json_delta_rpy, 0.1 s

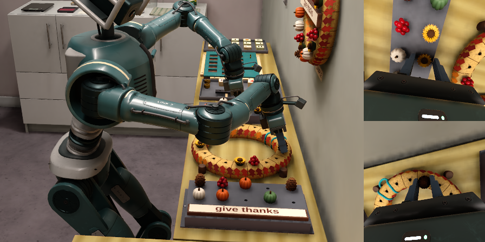R 558 -45 65, 31 1 -95, 1 -100 -1, 28. L 438 265 53, 21 0 -98, 0 -100 0, 45. Base. Camera 359 -1385 769, -7 90 -43, 100 8 0

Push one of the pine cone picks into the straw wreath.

{"right": {"position": {"x": 0.0, "y": 0.0, "z": -1.5}, "rotation": {"roll": -0.1, "pitch": 0.0, "yaw": 0.0}, "grip": 0.00}, "left": {"position": {"x": 0.2, "y": 0.3, "z": -0.3}}}
